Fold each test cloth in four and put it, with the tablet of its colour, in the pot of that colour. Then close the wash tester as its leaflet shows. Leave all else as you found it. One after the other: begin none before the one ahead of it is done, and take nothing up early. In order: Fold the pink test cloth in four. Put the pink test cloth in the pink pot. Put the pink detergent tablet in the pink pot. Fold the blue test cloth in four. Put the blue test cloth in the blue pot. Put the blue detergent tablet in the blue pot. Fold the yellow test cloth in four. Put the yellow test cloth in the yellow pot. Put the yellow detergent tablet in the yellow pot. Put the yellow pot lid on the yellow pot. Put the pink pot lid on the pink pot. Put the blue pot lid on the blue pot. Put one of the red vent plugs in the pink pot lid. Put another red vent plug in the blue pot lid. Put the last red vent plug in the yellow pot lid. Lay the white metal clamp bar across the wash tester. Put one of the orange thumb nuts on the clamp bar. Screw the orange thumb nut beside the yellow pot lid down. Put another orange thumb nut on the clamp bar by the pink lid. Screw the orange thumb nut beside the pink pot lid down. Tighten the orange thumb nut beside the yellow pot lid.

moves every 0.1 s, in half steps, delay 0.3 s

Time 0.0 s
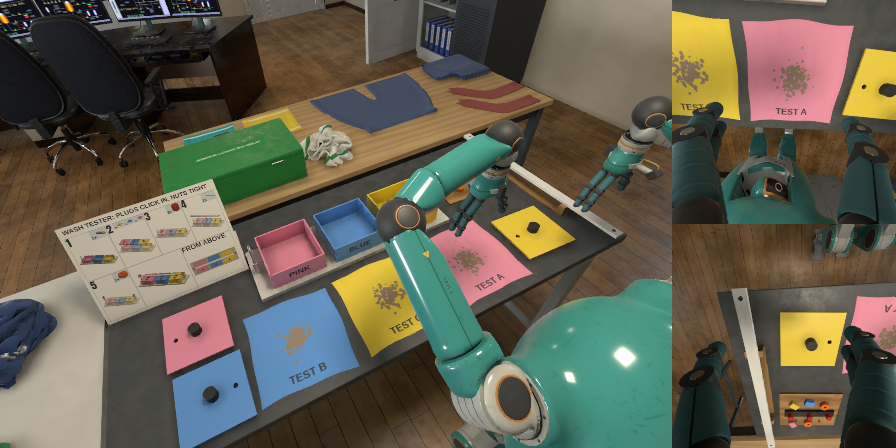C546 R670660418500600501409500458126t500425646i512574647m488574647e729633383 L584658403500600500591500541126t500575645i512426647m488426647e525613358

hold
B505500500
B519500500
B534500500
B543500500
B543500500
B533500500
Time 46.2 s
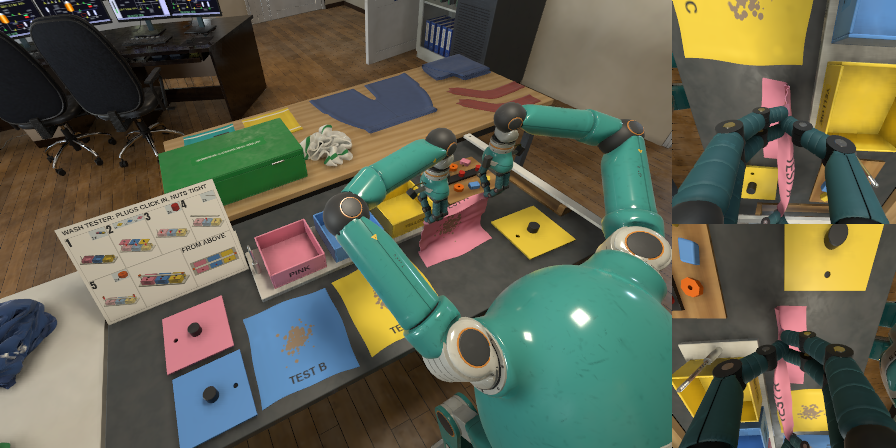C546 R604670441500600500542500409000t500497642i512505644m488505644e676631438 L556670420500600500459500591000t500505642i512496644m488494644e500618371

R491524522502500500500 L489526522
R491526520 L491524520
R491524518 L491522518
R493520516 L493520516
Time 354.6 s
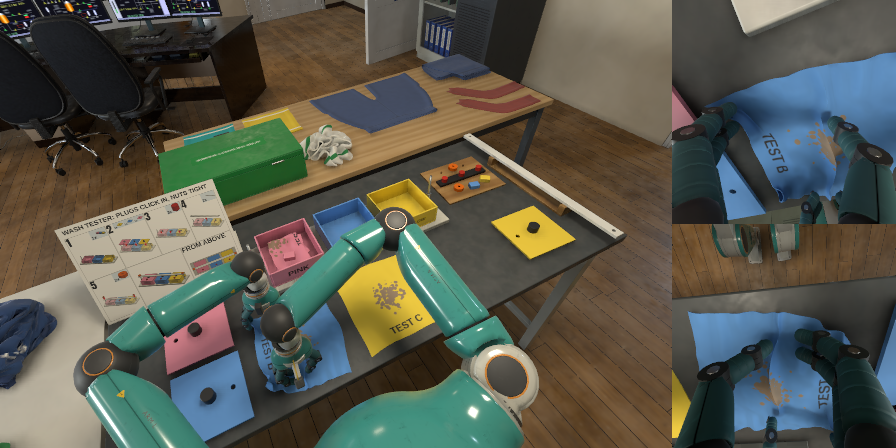C546 R465700328500600500409500458023t500480645i512519647m488520647e524631372 L444701363500600500600500505104t500560647i512439648m488439648e395637307

R481498511500466500500t500501500i500499500m500499500e492500496 L502500502500494500500t500497500i500502500m500502500
R481498511500466502500t500504499i500497499m500497499e492506498 L504500502t500498500i500505500m500504500
R482502509496470504500t500499501i500501501m500501501 L504498502500496500500t500498500i500504500m500504500
R482510509490472510500 L504500502500494500500i500505500m500504500
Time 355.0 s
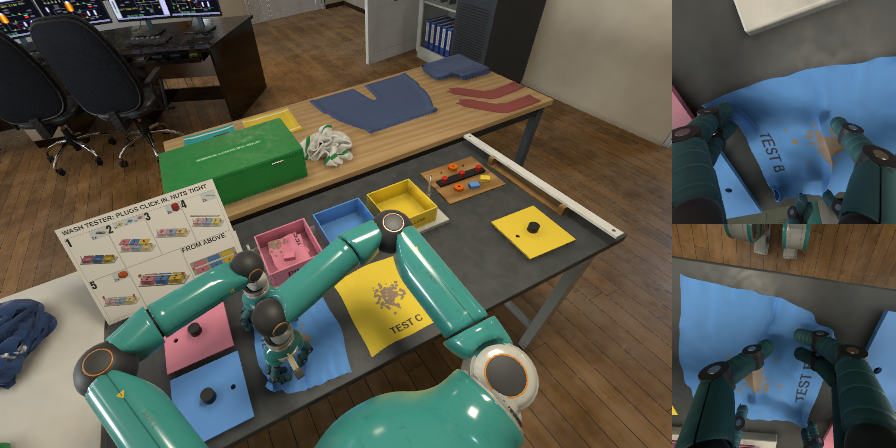C546 R460699330500600500422500437018t500482645i512517646m488517646e522632371 L444701363500600500600500509104t500559646i512438647m488438647e395637307

R483516511485476513500 Li500505500m500504500
R488520509485480511500 L504500502500496500500t500498500i500505500m500504500
R490518506488484509500i500499500 L504498502500496500500t500493500i500505500m500504500
R494512504492488506500 L504500502500494500500t500497500i500505500m500504500
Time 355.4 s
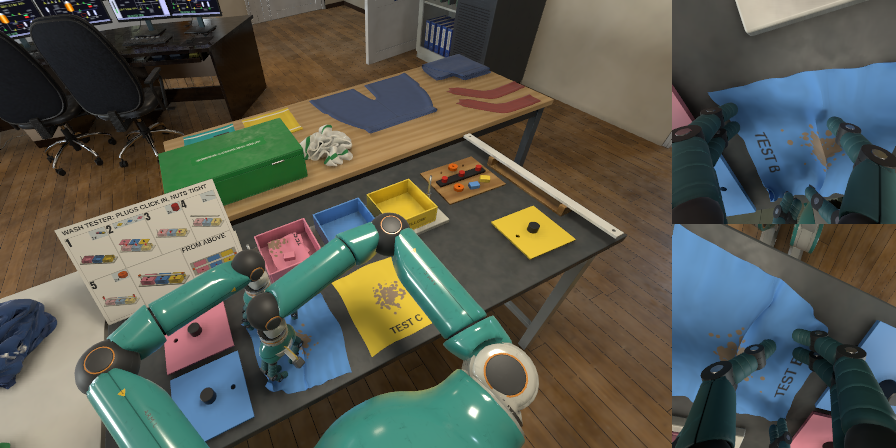C546 R456700332496600494439493421019t500482646i512518647m488518647e524638374 L445701363500600501599500513097t500557646i512443647m488443647e395636307

R496512504496494504500 L504500504t500492500i500505500m500504500
R498514502 L506500504500496500500t500497500i500505500m500505500
R502514500 L506500504500494500500t500492500i500505500m500505500
L506500504i500505500m500505500
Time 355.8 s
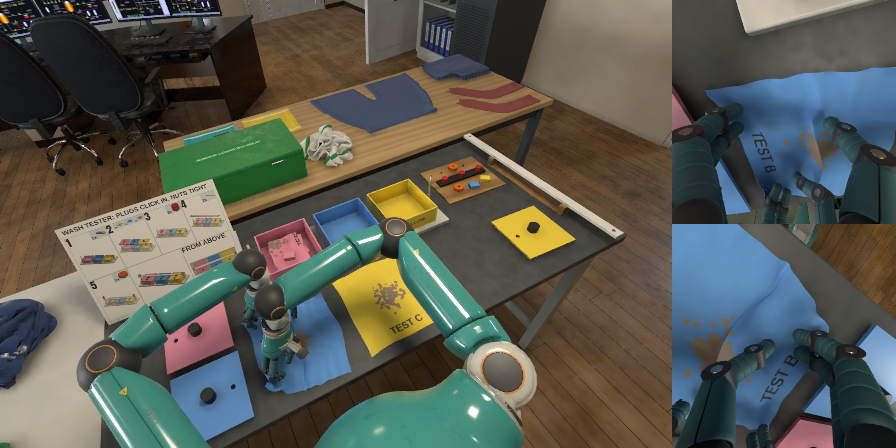C546 R454703333491599486448483416019t500482646i512517647m488518647e526643376 L446701364500600501599500516087t500553646i512449647m488447647e396636308

R500508498t500496501i500503500m500502500 L504500504500496500500t500493500i500505500m500505500
R498508494502498498500t500495501 L504500504500494500500i500505500m500505500
R496506492504498496500t500492501i500505500m500504500 L506500504500494500500t500494500i500505500m500505500
R496508492504498496500t500492501 L506500504500496500500t500496500i500505500m500505500
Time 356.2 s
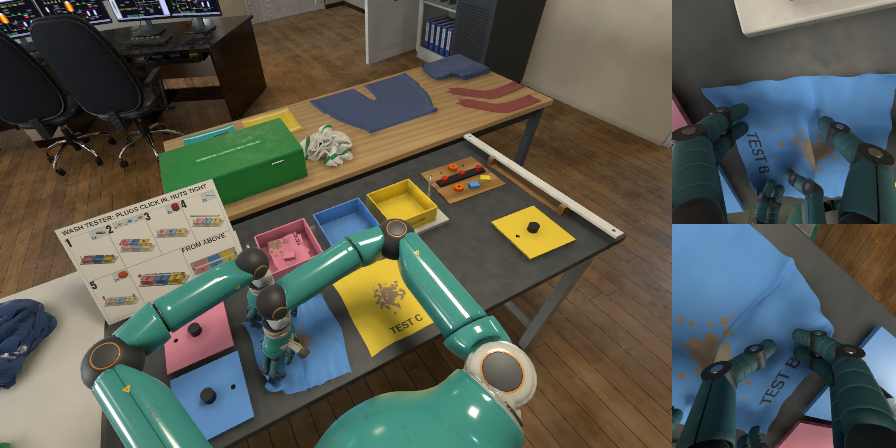C546 R454705333491599486449483416018t500483645i512517647m488518647e526644376 L447701365500600501598500519074t500545646i512455647m488453647e397636309

R498508492502498496500t500490501i500505500m500505500 L506500504500496500500t500496500i500505500m500505500
R498506494502498498500t500490501 L506500504500496500500t500496500i500505500m500505500
R498506494502498498500t500488501i500506500m500506500 L506500504500496500500t500495500i500505500m500505500
R498506494502500498500t500489501 L508500506500494500500t500495500i500505500m500505500
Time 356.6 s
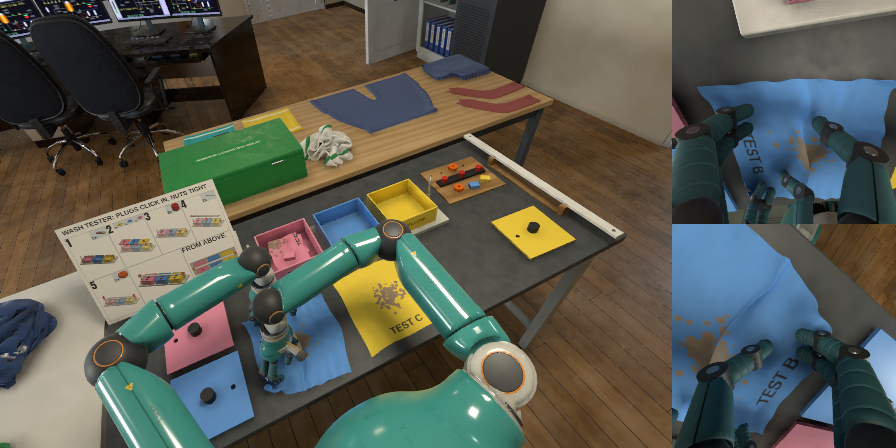C546 R453705332493599489450487415027t500478645i512522647m488521647e523642374 L448701366500600501597500523062t500539646i512461647m488459647e398636311

R498506494502500498500t500487501i500505500m500506500 L508500506500494500500t500495500i500505500m500505500
R498506496502500498500t500488501 L508500506500496500500t500495500i500505500m500505500
R498506496502500498500t500486500i500505499m500505499 L508500506500496500500t500494500i500505500m500505500
R498506496 L508500506500496500500i500505500m500505500
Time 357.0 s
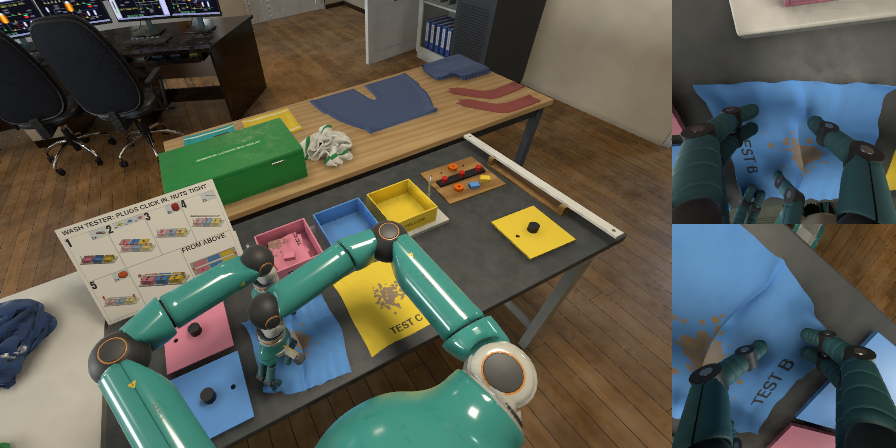C546 R453705331494599491450489414039t500471645i512528647m488527647e521642373 L450701367500600500596500527051t500534646i512466647m488464647e399636312

R498506496500498498500t500487500i500506500m500505500 L506500506500496500500t500494500i500505500m500505500
R500506496 L508500508500494500500i500505500m500505500
R498506496502500498500t500489500i500506500m500506500 L508500508t500495500i500505500m500505500
R498506496t500491501i500504500 L508500506500496500500i500505500m500505500
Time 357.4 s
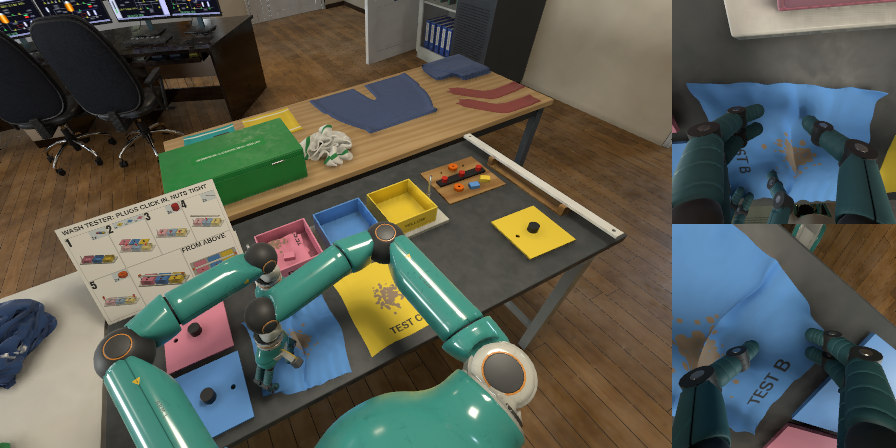C546 R452705329495600492451491413054t500461644i512532646m488532646e519641372 L451700368500600500595500530039t500528646i512472647m488470647e401636313

R498506494t500491501i500506500m500506500 L506500504t500497500i500504500m500505500
R498506494500500500500 L504500504500498500500i500501500m500501500
R498506496t500492501i500506500m500505500 Lt500495498i500503499m500503499
R500506496t500494501i500504500 Lt500500499i500501500m500503500
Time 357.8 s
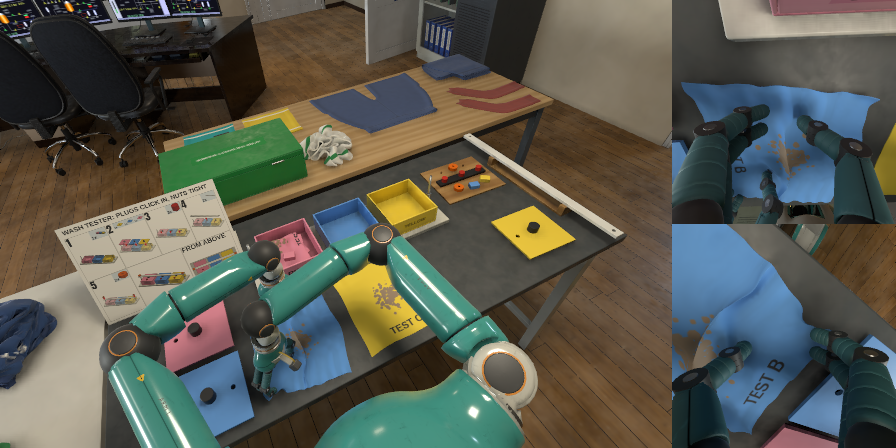C546 R451705328496600494451493413067t500454645i512538647m488538647e517641371 L453700369500600500594500533028t500522646i512478647m488476647e402636315

R500506496500500500500t500493500i500505500m500505500 Lt500501500i500501500
R498506494t500495500m500504500 L500502500
R498506494t500494500i500505500m500506500
R498506494i500504500
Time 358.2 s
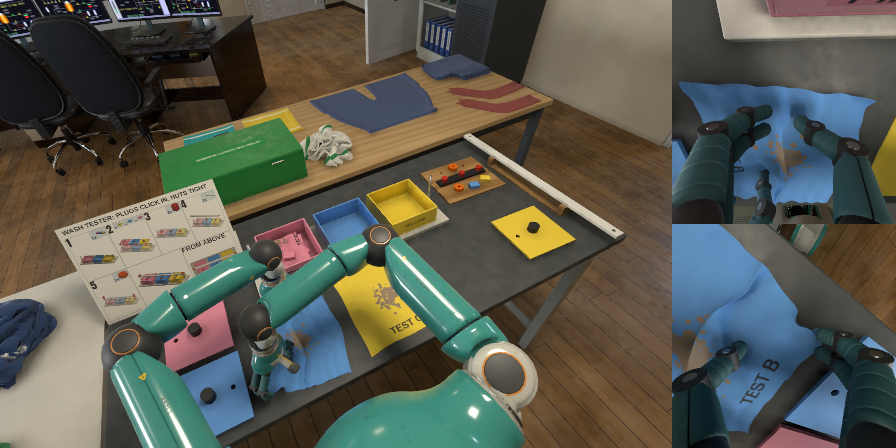C546 R451705327496600495451493413078t500449646i512543647m488543647e516641370 L453700370500600500594500534023t500520645i512480646m488479646e403636315

R498506494498500498500t500494500i500506500m500506500
R498506494m500504500e494494494
R498506496500500500500t500495500i500506500m500505500e496494496
R498506496i500504500
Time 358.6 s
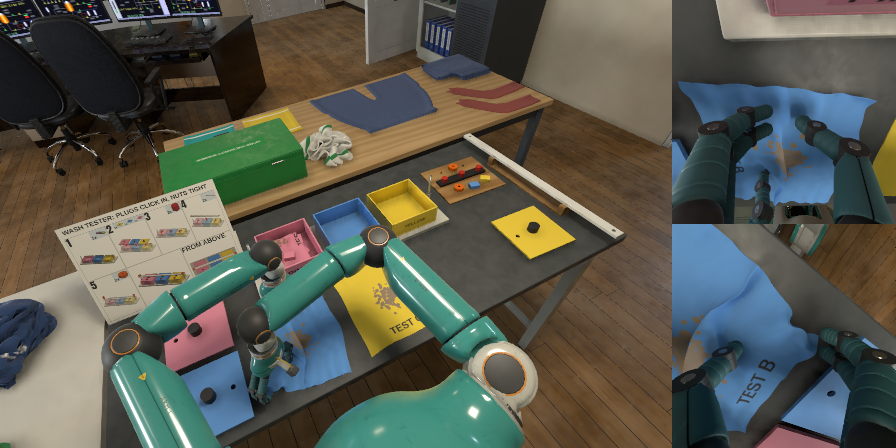C546 R450705326497600495452494413088t500444645i512548647m488549647e515640369 L453701370500600500594500534024t500521645i512480646m488480647e403636315

R498506496t500498500
hold
Rt500501500
Rt500503500
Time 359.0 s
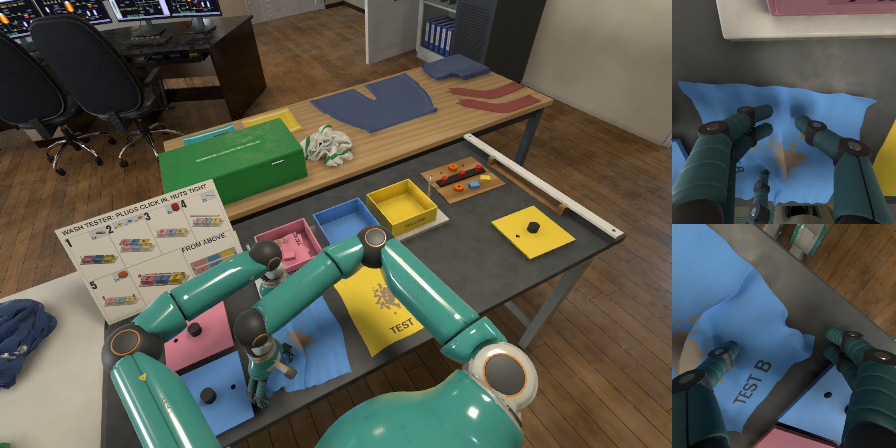C546 R450705325497600496452495412098t500439645i512554647m488554647e514639368 L453701370500600500594500534024t500521645i512480646m488480647e403637315

hold
R502502498t500505501i500499500m500499500
R502498498498502500500t500509501i500496500m500496500
R502492498500504498500t500503501i500499500m500499500
R502482500504508498500t500506500i500497500m500497500
R504478500506510496500t500503500
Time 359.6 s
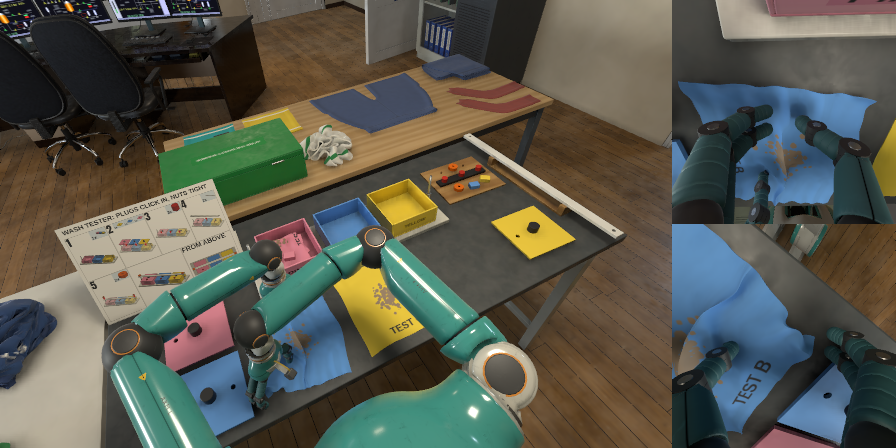C546 R450705325498600496451495413093t500443645i512554647m488553647e514639368 L453701370500600500594500534024t500521645i512480646m488480647e403637315

R508482500504512496500t500501500i500501500m500500499 L500500502
R510490500502516498500t500502500i500497500m500497500
R510496502502518498500t500501500i500498500
R510498502500516500500t500504500i500496500m500494500 L500500500500502500500
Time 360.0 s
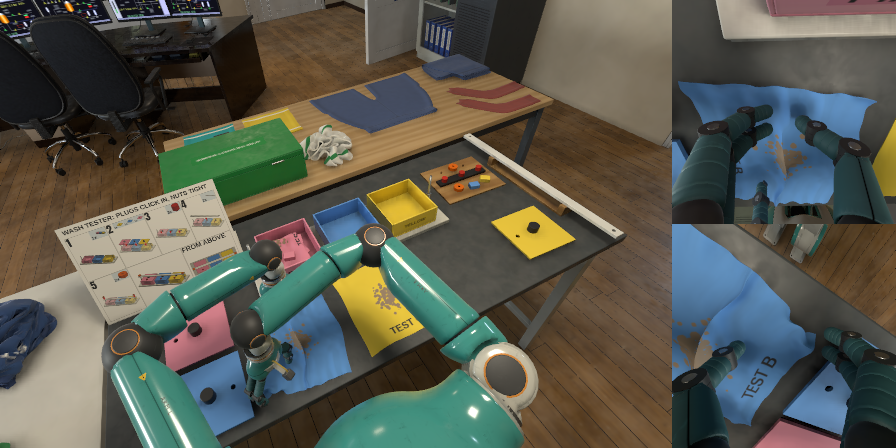C546 R451701325500600499445499416087t500447646i512552647m488551647e513636366 L453701370500600500594500534024t500521645i512480646m488480647e403637315

R510498500500516500500t500504500i500495500m500495500
R512498501500516500500m500495500 L498500502
R512498503500516500500t500503500i500495500m500496500
R512500503500518500500t500509500i500495500m500495500
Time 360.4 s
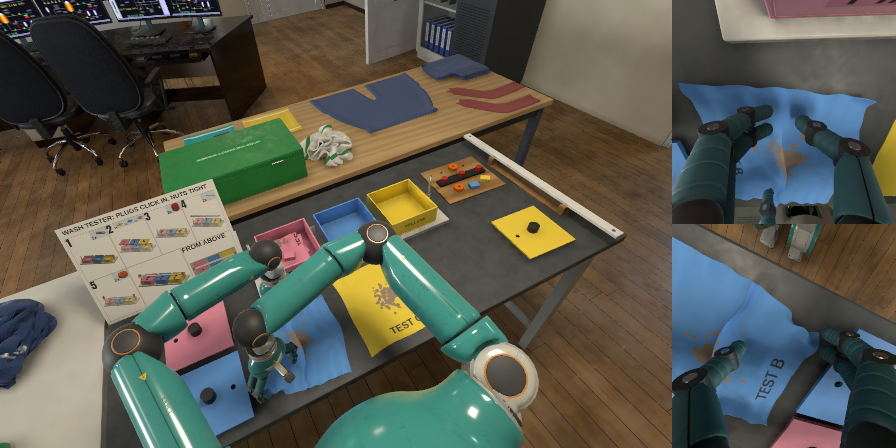C546 R453700325500600500435500424080t500450646i512548647m488546646e515635367 L453701370500600500594500533024t500521645i512480646m488480647e403637315

R512500501500518500500t500508500i500495500m500495500
R512498501500516500500t500509500i500495500m500495500 L500500500500502500500
R512498501500516498500t500504500i500495500m500495500
R514500501500518498500t500505500i500495500m500495500e510488502 L500500502t500501500m500499500
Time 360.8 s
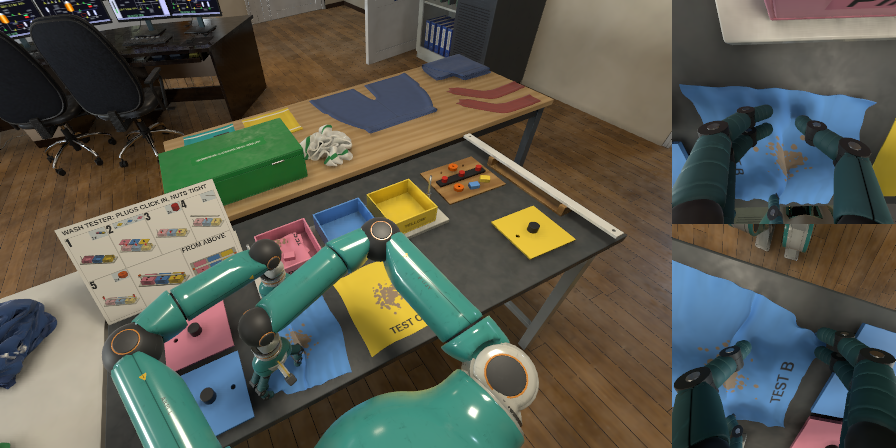C546 R456700326500600500425500434067t500458646i512542647m488541646e517634368 L453701370500600500594500533024t500521645i512480646m488480647e403637315

R514500503500518500500t500504500i500495500m500495500 Le504490500
R516498503500516500500t500505500i500495500m500495500
R516500501500516500500t500505500i500495500m500495500 L500500500500502500500
R516500501500516500500t500505500i500495500m500495500
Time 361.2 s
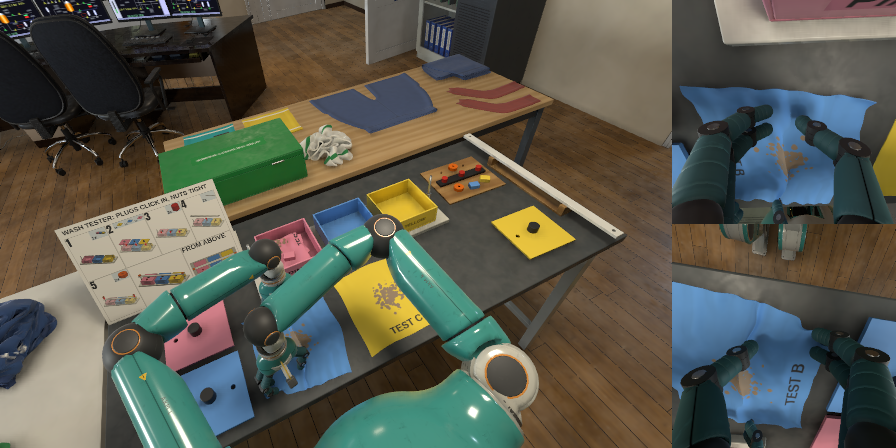C546 R459700326500600500417500444055t500464646i512537647m488535646e519632369 L453701370500600500595500532025t500522645i512480646m488479647e403636315

R516500501500516500500t500505500i500495500m500495500 L498500500
R516500501500518500500t500505500i500495500m500495500
R518500501500518500500t500505500i500495500m500495500
R518498501500516498500t500505500i500495500m500495500 L500500502i500499500
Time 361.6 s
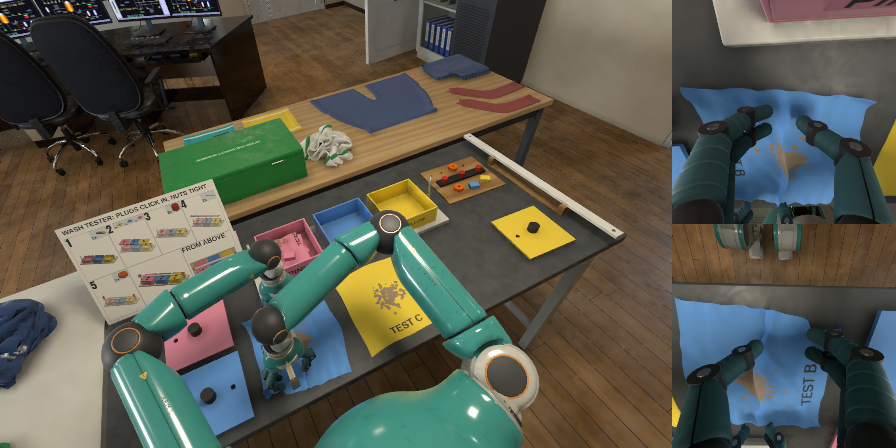C546 R462700326500600500411500454044t500470646i512531647m488530647e522631370 L453701370500600500595500531025t500522645i512480646m488479647e403636315

R516500501500514498500i500495500m500495500
R512500501500510500500t500503500i500495500 L500500500500502500500
R508500500500508500500t500504499i500497499
R504502500t500501500i500498500 L500502500
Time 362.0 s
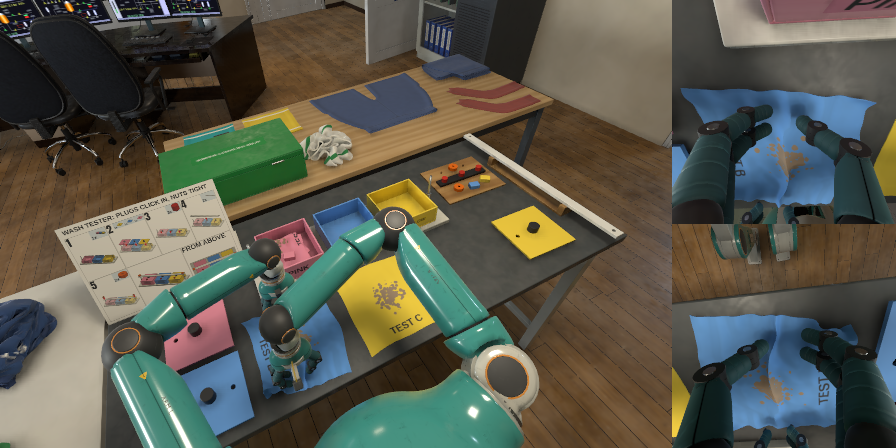C546 R466700326500600500406500466032t500476646i512525647m488524647e524630371 L453700371500600500595500532025t500522645i512479646m488479647e403636315

R502508500 L500508500
R500514500 L500514500
R500516500i500499500 L500514500
R500516500m500499500 L500514500
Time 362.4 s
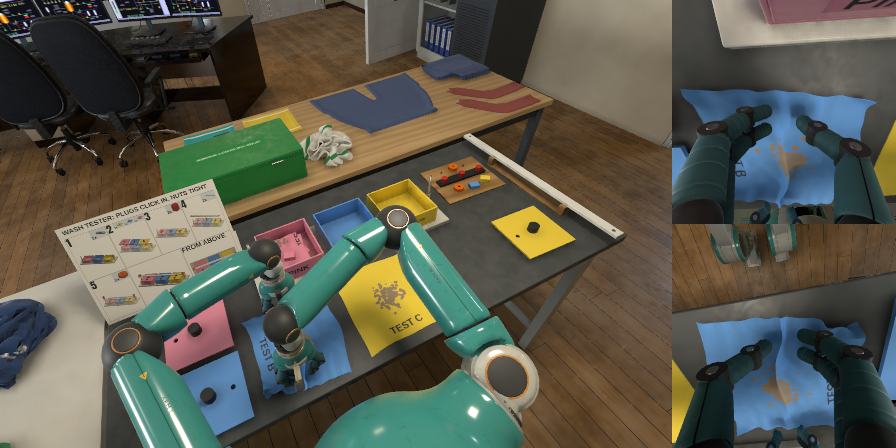C546 R467701326500600501405500469027t500478645i512522647m488522646e525630372 L453701371500600500595500531026t500522645i512479646m488479647e403636315

R500516500 L500514500
R500516500 L500514500
R502514500 L500512500
R500512500e500498500 L500510500
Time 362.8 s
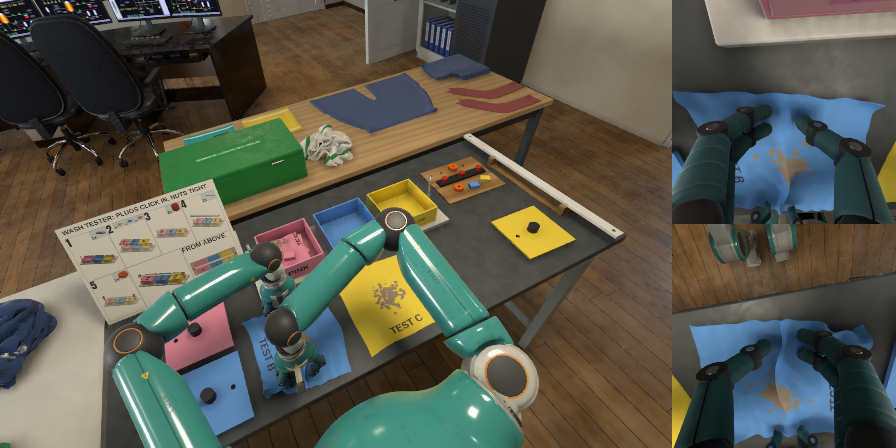C546 R467704326500600500405500469027t500478646i512522647m488521646e524632372 L453704371500600500595500531026t500522645i512479646m488479647e403638316

L500506500
hold
hold
Rt500502499i500499500m500499500 Lt500498500i500501500m500501500
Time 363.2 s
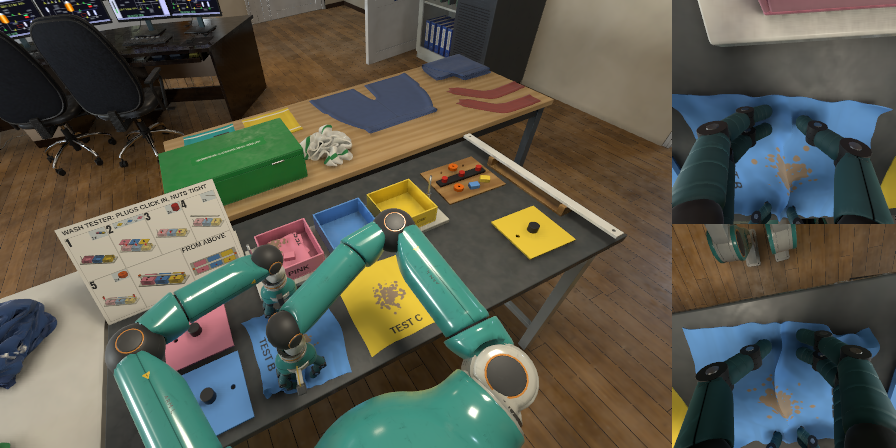C546 R467706326500600501405500469027t500477646i512521646m488521646e524632372 L453706371500600501595500531025t500522645i512479646m488479647e403638316

Rt500506498i500496499m500496499 Lt500494498i500504499m500504499
Rt500510497i500493498m500493498 Lt500490497i500507498m500507498
Rt500510497i500493498m500493498 Lt500490497i500508498m500508498
Rt500507498i500494499m500494499 Lt500495498i500505499m500505499
Rt500504499 Lt500499500i500502500
R502502500t500501501 Lt500502501i500499501m500499501
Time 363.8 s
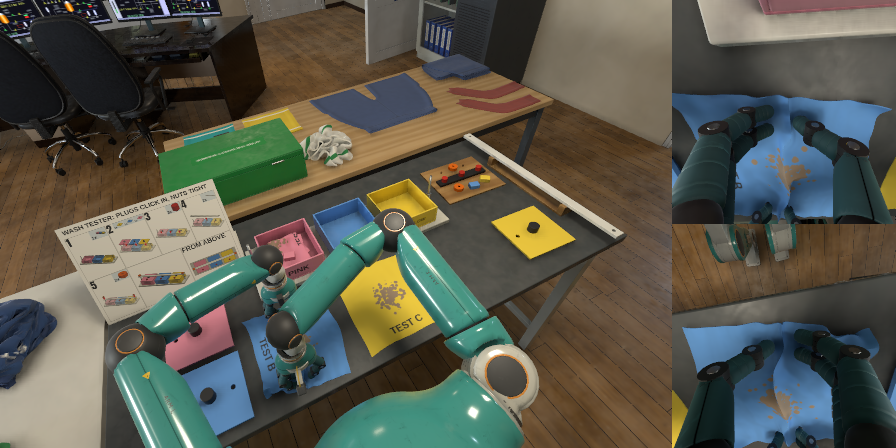C546 R467706326500600500405500469015t500484643i512516645m488516645e524632372 L453706371500600500595500531014t500515643i512484645m488484645e403638316

Ri500500501m500500501 Lt500504503i500497502m500497502
Rt500498501 Lt500506503i500496502m500496502
Rt500499501i500500501m500500501 Lt500504502i500498502m500498502
Lt500499500i500500501m500501500
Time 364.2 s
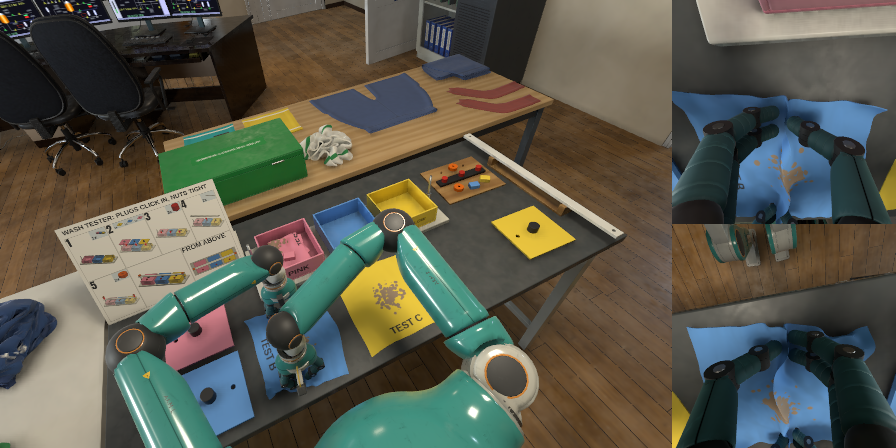C546 R467706326500600500405500469005t500489642i512512644m488512644e524632372 L453706371500600500595500531009t500513643i512487645m488487645e403638316

Lt500494498i500504499m500504499
Rt500504499i500497500m500497500 Lt500490497i500507498m500507498
Rt500506498i500496499m500496499 Lt500491497
Ri500496499m500496499 Lt500494498i500505499m500505499
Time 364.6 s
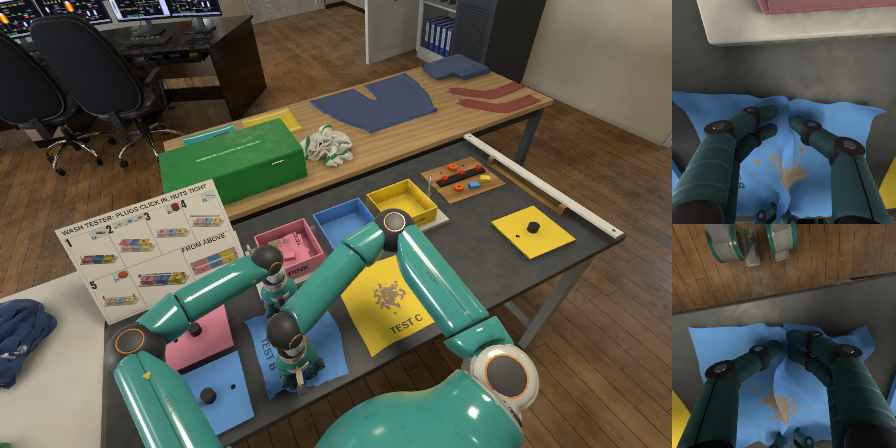C546 R467706326500600500405500469006t500489643i512512645m488511645e524632372 L453706371500600500595500531010t500514644i512486646m488487646e403638316

Rt500504498i500496499m500496499 Lt500496499i500504499m500504499
Rt500503499 Lt500497499m500504499
Lt500497499i500503499
Lt500497499i500503499
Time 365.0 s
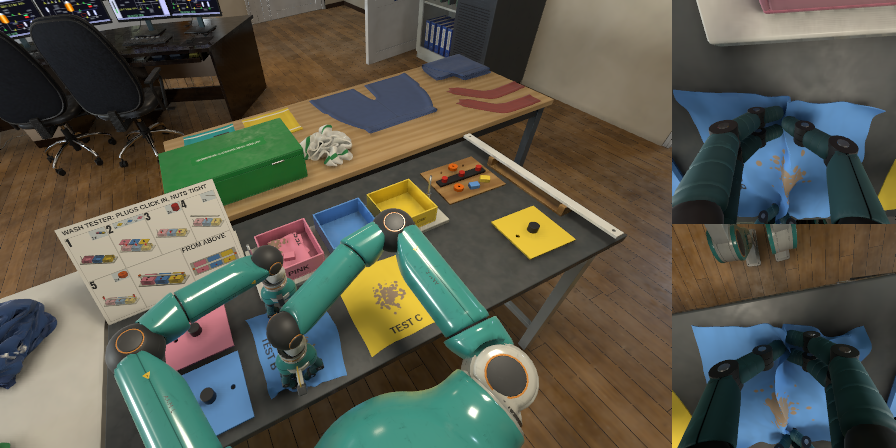C546 R467706326500600500405500469000t500493642i512508644m488508644e524632372 L453706371500600500595500531000t500506642i512492644m488493644e403639316

Rt500504499i500497500 Lm500503499
Rm500497500 Lt500497499
Li500503499
Ri500496499m500496499 Lt500496499
Rt500505498 Li500504499
Rm500496499
Lm500503500
hold
Lt500496498
Li500505499m500503499
Lm500503499
hold
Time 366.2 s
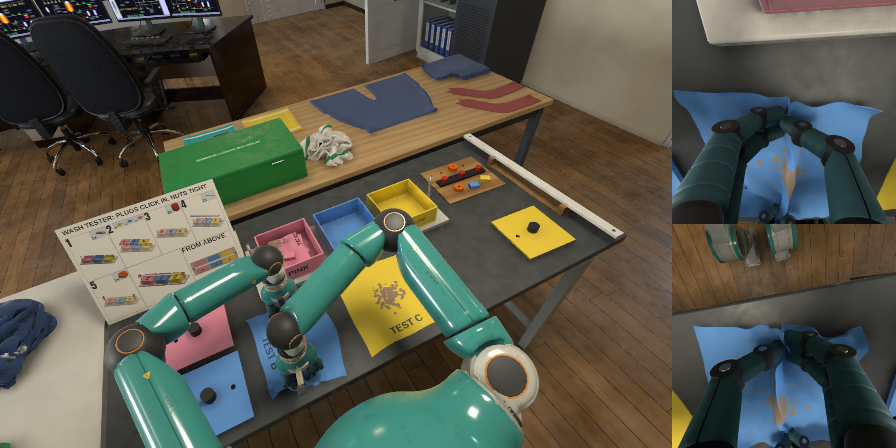C546 R467706326500600501405500469000t500493643i512507645m488507645e524632372 L453706371500600500595500531000t500504642i512494645m488496645e403638316

Lt500496498
Lm500504498
R500500500 L500498500
R500494500 L500494500
R500484500 L498484502500498500500m500503499
R498476500t500505498i500496499m500496498 L496474502t500496499i500504498
R498468500498498500500 L496466500500498500500
R498464500 L496464500t500496499
R498462500500496500500 L494462500500498500500i500504499m500504499
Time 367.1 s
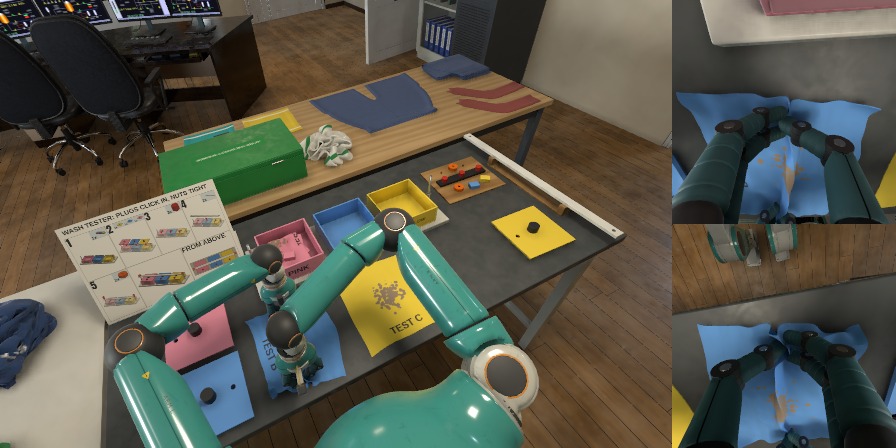C546 R467704326500600500405500469000t500494643i512507645m488507645e525630372 L452704371500600500595500532000t500503642i512495645m488496644e403637315

R498462500m500495498 L494462500500496500500
R498462500500496500500 L492462500500494500500t500496498
R496462500500494500500 L492462500t500495498
R498462500 L490462500500496500500t500497499i500503499m500503499
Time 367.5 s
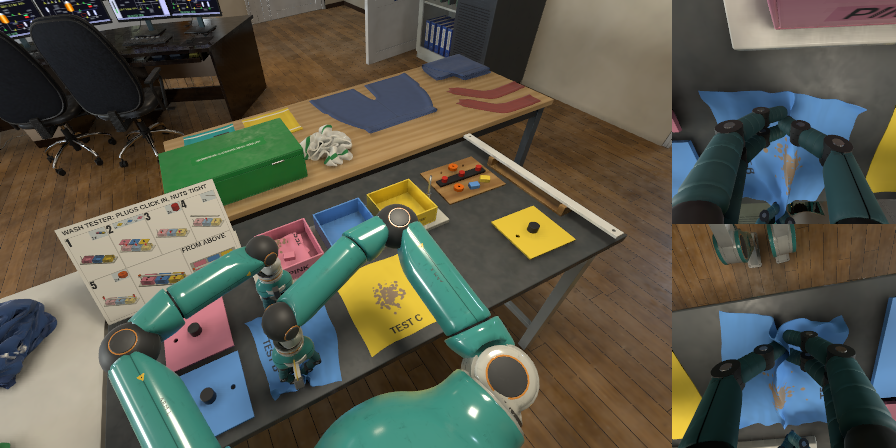C546 R467696326500600500406500467000t500494643i512507645m488507645e526627371 L451696371500600500594500533000t500502643i512495645m488496645e402633314

R498466498500496500500t500506498i500496498 L492466500500496500500t500502502i500499501m500499501
R498482498 L494482498i500499500
R498496500 Lt500501501
Ri500495498e502492498 Li500501499m500501499
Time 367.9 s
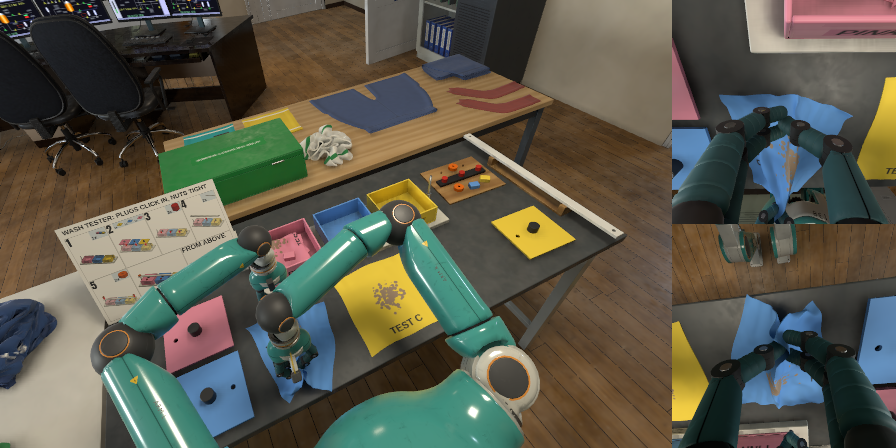C546 R467688326500600500407500464000t500494643i512507645m488507645e527624370 L449687371500600501593499536000t500503643i512495645m488496645e402630312

Li500501500m500501500
L502500500
Lm500501500
R500500500 L500500500
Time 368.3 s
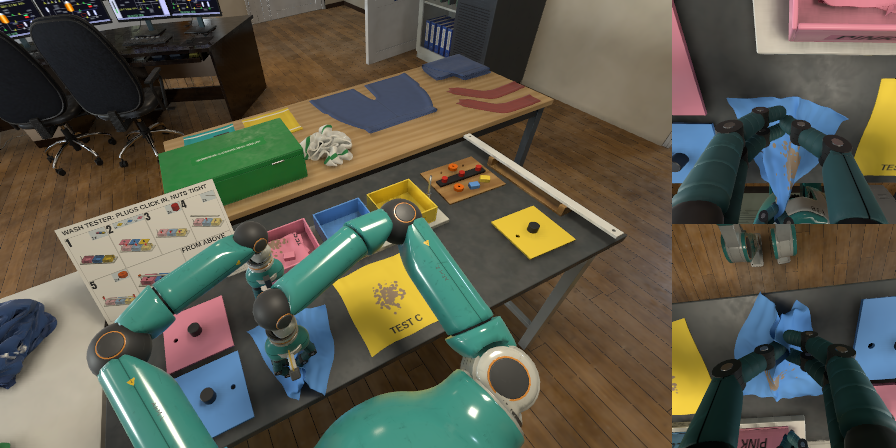C546 R466686326500600500407500463000t500494643i512507645m488507645e527622370 L449686370500600500593500537000t500504644i512494646m488495646e402630312

Lt500499500
L502504498
L506510496500502500500t500502501i500500499m500499500
L510514494500504500500t500504501i500498500m500498500
L512516495500504500500t500513501i500490500m500489500
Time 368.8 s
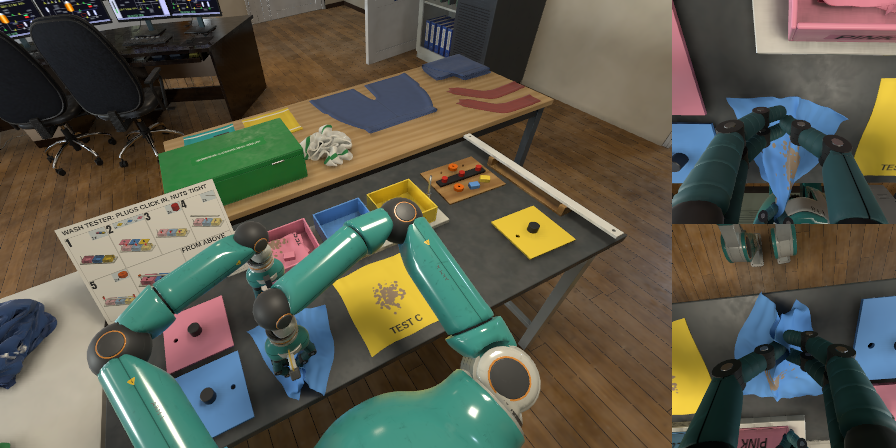C546 R466686326500600500407500463000t500494643i512507645m488507645e527622370 L449686370500600500593500537000t500503644i512494646m488495646e402630312

L514520493500504500500t500506501i500497501m500496500
L512522493500504500500t500511501i500490501m500490501
L512522495500506500500t500504500i500496500m500496500
L510522496500506500500t500511500i500489500m500489500
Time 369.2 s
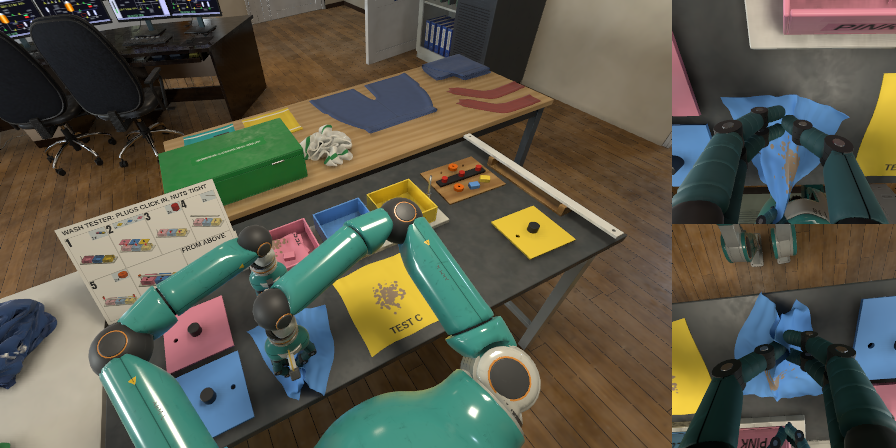C546 R466686326500600500407500463000t500494643i512507645m488507645e527622370 L451689369500600500594500534004t500511645i512490646m488490646e402631313

L510522494498504500500t500502500i500498500m500497500
L508522494500504500500t500509500i500491500m500491500
L506522496500504500500t500508500i500492500m500492500
L504522498500504500500t500507500
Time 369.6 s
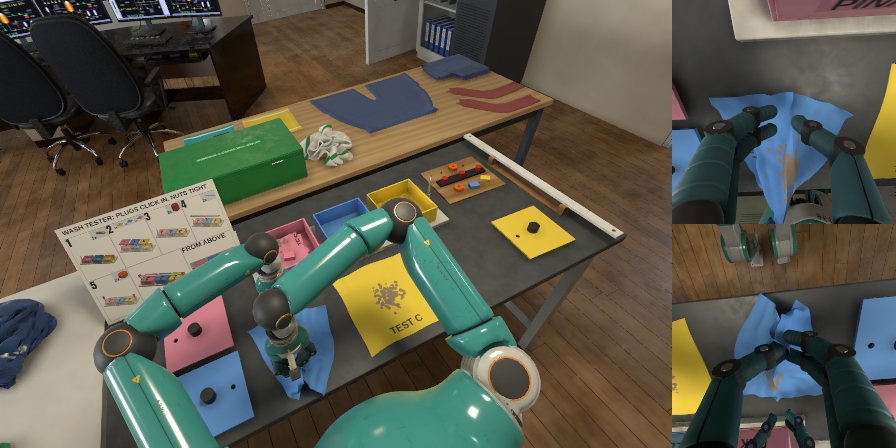C546 R466686326500600500407500463000t500494643i512507645m488507645e527622370 L454694368500600500595500531021t500520646i512482647m488482646e402633314

L504524498500504500500
L504524498500504500500
L504520498
L502514498500502500500
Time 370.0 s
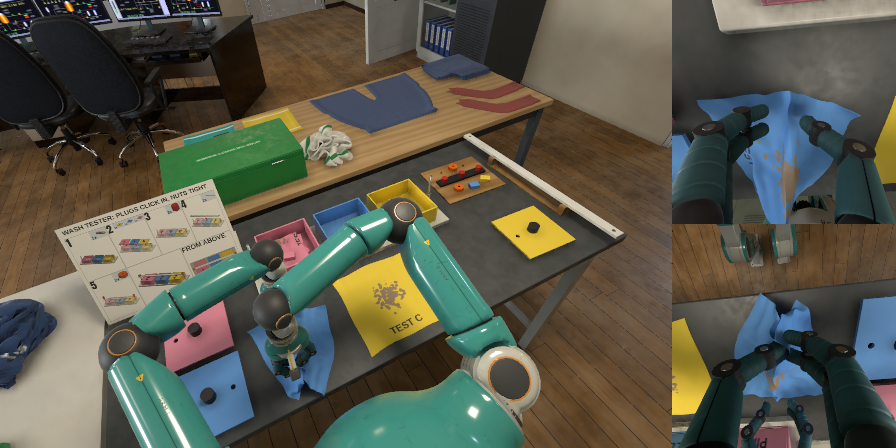C546 R466686326500600500407500463000t500494643i512507645m488507645e527622370 L455699367500600500596500528036t500527646i512474647m488474647e402636315

L500508500
L500510500
L500514500
L500516500
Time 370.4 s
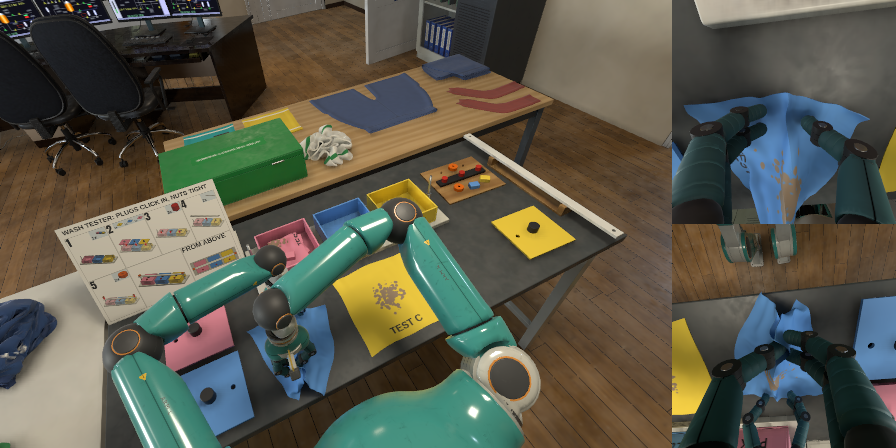C546 R466686326500600500407500463000t500494643i512507645m488507645e527622370 L456703367500600500597500526037t500528646i512473647m488473647e402638315

L500514500
L500510500
hold
Li500501500
